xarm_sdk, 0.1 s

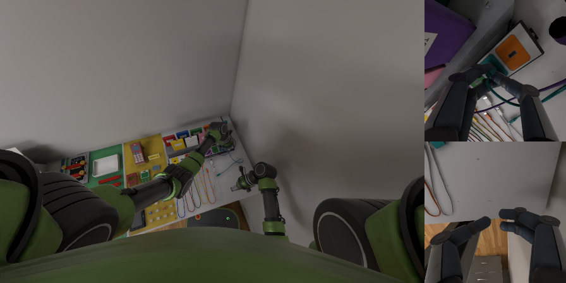R 282 -151 74, 0 0 -100, 35 -94 0, 13, tips 0 -16 130, 12 14 130, -12 14 130. L 533 -41 50, 17 13 -98, -44 -88 -19, 0, tips 0 1 140, 12 -12 147, -12 7 141. Base. Head 3 62. Camera 92 2 953, 47 2 -88, 5 -100 0
right.set_servo_cartesian([282.0, -150.7, 74.0, -179.9, 0.1, 20.2])
right.set_gripper_position(84)
right.move_thumb(0.0, -15.6, 129.7)
right.move_index(11.5, 14.0, 130.2)
right.move_middle(-11.5, 14.0, 130.4)
left.set_servo_cartesian([533.4, -40.5, 50.4, -168.9, -5.2, -27.4])
left.set_gripper_position(0)
left.move_thumb(0.0, 1.2, 140.3)
left.move_index(11.5, -12.0, 147.1)
left.move_middle(-11.5, 7.1, 140.6)
base.move(0.0, 0.0, 0.0)
head.move(2.8, 61.9)

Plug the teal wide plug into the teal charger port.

right.set_servo_cartesian([283.4, -150.6, 73.9, -179.9, 0.2, 20.2])
right.set_gripper_position(81)
right.move_thumb(0.0, -15.0, 129.0)
right.move_index(11.5, 13.9, 130.3)
right.move_middle(-11.5, 13.9, 130.5)
left.set_servo_cartesian([533.5, -36.3, 39.9, -168.9, -4.5, -27.2])
left.move_thumb(0.0, -27.1, 119.6)
left.move_index(11.5, 22.0, 127.8)
left.move_middle(-11.5, 23.4, 129.1)
base.move(0.1, 0.1, 0.0)
head.move(2.7, 61.8)
